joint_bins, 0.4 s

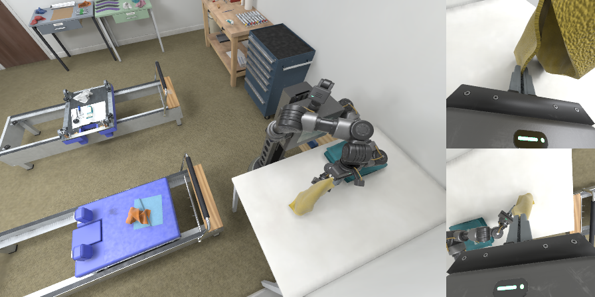R joints 158 19 -130 89 -77 54 -27, 494 -230 1281, 17 2 -98, -11 -99 -4, 2. L joints 69 9 -88 114 -36 -52 -80, 467 -147 894, 47 -69 -54, -83 -56 -1, 3. Torso joints 676. Base. Camera 603 -818 2081, -51 20 -84, 39 92 -2

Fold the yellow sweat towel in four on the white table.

135 136 119 137 132 127 169 0 153 129 136 136 79 156 171 0 128 128 128 128
